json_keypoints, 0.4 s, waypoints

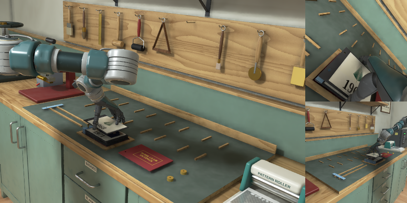R 427 -326 77, -11 -4 -99, 90 -43 -8, 96, tips 11 -11 123, 24 127 113, 3 113 126, -15 127 112, -27 75 110. Base. Camera -765 -840 612, 92 24 -31, 27 -96 6
{"arm": {"points": [439.4, -321.7, 196.1, 374.6, -301.1, 81.5, 478.8, -351.1, 72.3], "thumb": [11.3, -11.2, 122.9], "index": [23.7, 127.0, 112.9], "middle": [3.3, 112.9, 125.9], "ring": [-14.5, 127.1, 112.5], "little": [-27.4, 74.8, 109.7]}, "base": [0.0, 0.0, 0.000]}

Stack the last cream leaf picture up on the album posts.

{"arm": {"points": [440.0, -318.5, 182.9, 370.8, -301.0, 70.3, 475.3, -349.8, 58.3], "thumb": [11.8, -5.0, 124.9], "index": [23.7, 127.2, 113.2], "middle": [3.6, 108.4, 127.2], "ring": [-14.5, 127.2, 112.4], "little": [-27.4, 74.7, 109.7]}, "base": [0.0, 0.1, 0.000]}
